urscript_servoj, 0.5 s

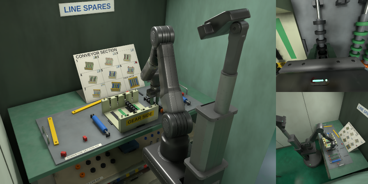R joints 11 40 98 0 42 -15, 482 -146 34, 0 0 -100, 8 -100 0, 31. Torso joints 479. Base. Camera -639 606 873, 76 -42 -49, -48 -88 1
servoj([0.1842, 0.6989, 1.7172, -0.0038, 0.7255, -0.2641])
rq_move(183)
set_torso([0.479])
set_base([0.000, 0.000, 0.0000])

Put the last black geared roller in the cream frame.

servoj([0.1095, 0.5107, 1.6887, -0.0031, 0.9426, -0.1907])
rq_move(255)
set_base([0.000, 0.000, 0.0001])
